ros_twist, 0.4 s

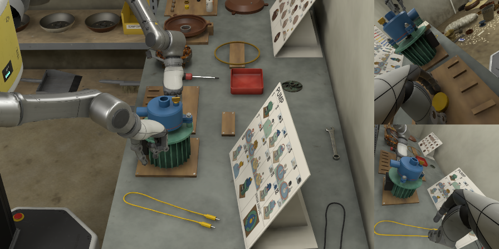R 582 -327 225, 0 0 -100, 71 70 0, 9, tips 16 32 134, 17 69 136, 7 47 81, -11 44 71. L 582 199 16, 0 0 -100, -9 100 0, 50, tips 13 -18 134, 26 -84 135, 7 -84 135, -11 -44 71. Base. Camera 798 -1569 1246, -7 80 -59, 100 6 -4

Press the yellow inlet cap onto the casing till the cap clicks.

right_twist: {linear: {x: 0.000, y: 0.000, z: 0.000}, angular: {x: 0.00, y: 0.00, z: 0.00}}
right_gripper: {position: 0.009}
right_thumb: {thumb_x: 0.000, thumb_y: 0.000, thumb_z: 0.000}
right_index: {index_x: 0.000, index_y: 0.000, index_z: 0.000}
right_middle: {middle_x: 0.000, middle_y: 0.000, middle_z: 0.000}
right_ring: {ring_x: 0.000, ring_y: 0.000, ring_z: 0.000}
left_twist: {linear: {x: 0.000, y: 0.000, z: 0.000}, angular: {x: 0.00, y: 0.00, z: 0.00}}
left_gripper: {position: 0.036}
left_thumb: {thumb_x: 0.003, thumb_y: -0.010, thumb_z: 0.000}
left_index: {index_x: 0.000, index_y: 0.013, index_z: 0.000}
left_middle: {middle_x: 0.000, middle_y: 0.013, middle_z: 0.000}
left_ring: {ring_x: 0.000, ring_y: 0.000, ring_z: 0.000}
cmd_vel: {linear: {x: 0.000, y: 0.000}, angular: {z: 0.000}}
